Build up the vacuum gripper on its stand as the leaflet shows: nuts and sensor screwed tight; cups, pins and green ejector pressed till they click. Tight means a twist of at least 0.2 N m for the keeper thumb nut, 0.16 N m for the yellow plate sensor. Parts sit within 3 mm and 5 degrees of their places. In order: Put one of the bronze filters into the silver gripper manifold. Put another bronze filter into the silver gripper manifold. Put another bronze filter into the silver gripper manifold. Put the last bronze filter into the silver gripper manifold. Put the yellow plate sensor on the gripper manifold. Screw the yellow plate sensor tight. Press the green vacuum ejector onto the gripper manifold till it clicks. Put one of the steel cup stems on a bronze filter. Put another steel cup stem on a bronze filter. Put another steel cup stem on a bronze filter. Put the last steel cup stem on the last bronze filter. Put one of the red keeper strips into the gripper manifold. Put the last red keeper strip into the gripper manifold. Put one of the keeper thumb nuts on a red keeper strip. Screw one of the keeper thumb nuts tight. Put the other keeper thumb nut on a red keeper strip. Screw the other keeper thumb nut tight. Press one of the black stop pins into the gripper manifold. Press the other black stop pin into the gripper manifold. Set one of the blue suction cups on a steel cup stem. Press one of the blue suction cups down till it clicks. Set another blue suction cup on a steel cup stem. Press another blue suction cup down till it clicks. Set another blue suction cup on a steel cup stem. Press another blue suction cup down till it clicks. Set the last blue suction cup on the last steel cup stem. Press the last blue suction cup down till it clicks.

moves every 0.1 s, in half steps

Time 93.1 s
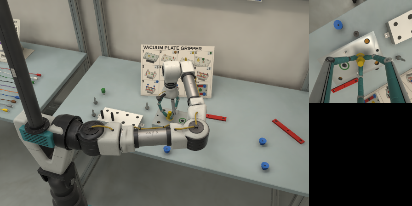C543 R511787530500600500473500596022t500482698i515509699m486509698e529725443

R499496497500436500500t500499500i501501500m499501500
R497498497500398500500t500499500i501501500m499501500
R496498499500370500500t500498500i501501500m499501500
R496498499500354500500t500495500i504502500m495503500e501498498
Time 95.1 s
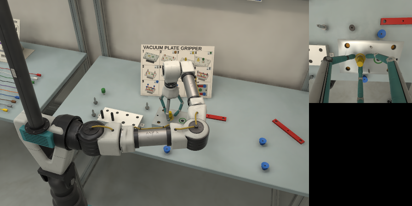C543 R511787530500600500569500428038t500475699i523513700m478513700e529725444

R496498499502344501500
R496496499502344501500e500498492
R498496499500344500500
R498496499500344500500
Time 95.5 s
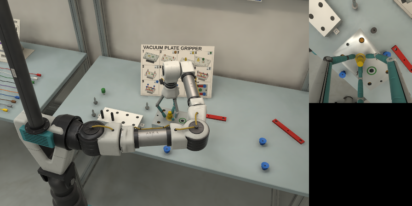C543 R511787530500600500599500513038t500475699i523513700m478513700e529725443

R498498499500344500500
R496498499500344500500
R497498497500346500500t500503500i497499500m503499500
R496496499500358500500t500508500i493496500m508496500
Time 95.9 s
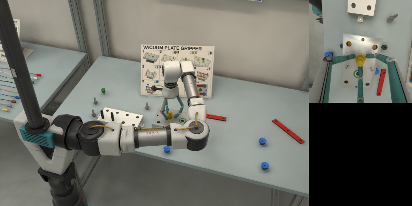C543 R511787530500600500565500576038t500475699i523513700m478513700e529726444

R498496499500376500500t500502499i497499499m503498499e501496498
R498498499500416500500t500509497i488493496m511493496
R498498499500460500500t500504500i497498500m503498500
R496496499500514500500t500498501i502501501m499501501
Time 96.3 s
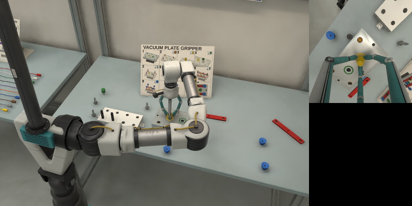C543 R511787530500600500508500600023t500481699i516510699m485508698e529725444

R497496497500558500500t500505498i492494497m509496497
R496498499500600500500t500514495i481488492m520489492
R496498499500628500500t500520493i474485489m525485489
R496498499500644500500i475487489
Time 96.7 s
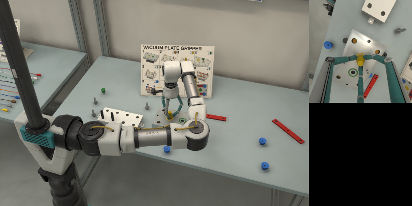C543 R511787530500600500547500588021t500482698i515508698m487508698e529725443

R496498499500650500500
R496496499501654498500t500518494e501496498
R496496499501656498500i476487490
R497496501501656498500
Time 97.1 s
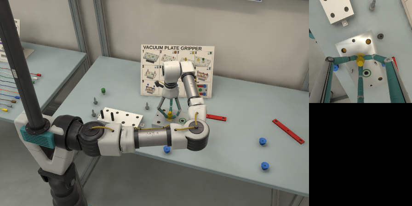C543 R511787529500600500596500527021t500483698i515509698m487508698e529725443

R497496501500656500500
R497496501500656500500
R497498501500656500500
R497496501501656498500e500498494
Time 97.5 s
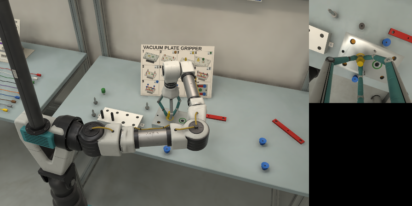C543 R511787529500600499585500448021t500483698i515509698m486508698e529725444

R497496501501656498500
R498496499501656498500
R500498500501658498500
R500498500501658498500
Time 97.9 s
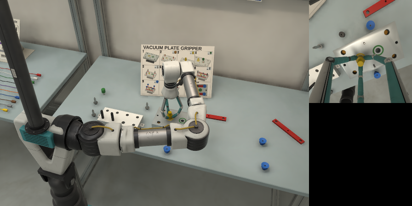C543 R510787529500600500519500402021t500483698i515509698m486508698e529725444

R500496500500658500500m524484489
R500496500500656500500e501496498
R500496500500656500500
R500496500501656498500
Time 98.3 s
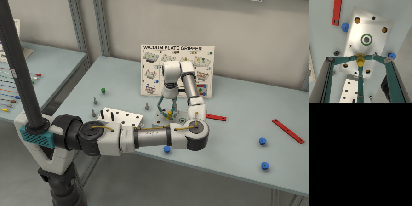C543 R510787530499600500440499420020t500483698i515509698m486508698e529725444

R501496498501656498500
R501498498501656498500
R501498498500656500500
R501496498500656500500e500498500
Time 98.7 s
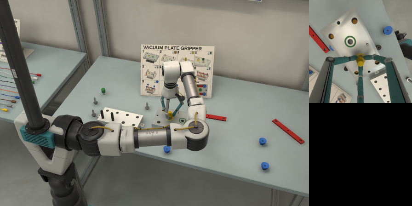C543 R511787530500600500402500480020t500483698i515509698m487508698e529725443

R501496498500656500500
R499496497500656500500
R499498497500654500500
R499498497500642500500
